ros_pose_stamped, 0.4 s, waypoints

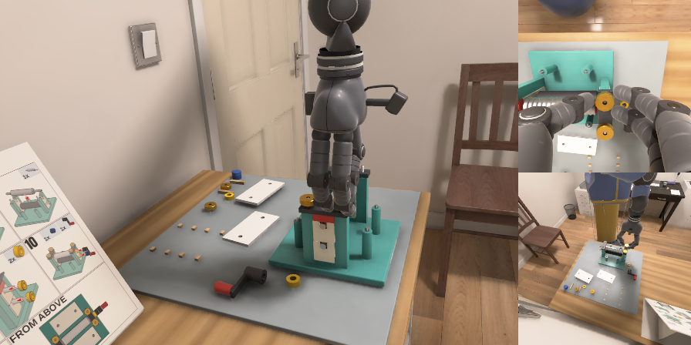R 698 45 148, -1 0 -100, 44 90 0, 23, tips 0 -25 177, 15 21 179, -15 20 178. Camera 778 612 429, 7 -92 -38, -100 -4 -8
pose: {position: {x: 0.6979, y: 0.0449, z: 0.1478}, orientation: {x: -0.228, y: -0.974, z: 0.001, w: 0.003}}
gripper: {position: 0.0232}
thumb: {thumb_x: 0.0000, thumb_y: -0.0250, thumb_z: 0.1768}
index: {index_x: 0.0152, index_y: 0.0209, index_z: 0.1785}
middle: {middle_x: -0.0152, middle_y: 0.0203, middle_z: 0.1777}

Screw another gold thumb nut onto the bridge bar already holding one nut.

pose: {position: {x: 0.6991, y: 0.0439, z: 0.1482}, orientation: {x: 0.141, y: -0.990, z: -0.003, w: 0.000}}
gripper: {position: 0.0247}
thumb: {thumb_x: 0.0000, thumb_y: -0.0240, thumb_z: 0.1768}
index: {index_x: 0.0152, index_y: 0.0233, index_z: 0.1785}
middle: {middle_x: -0.0152, middle_y: 0.0217, middle_z: 0.1777}
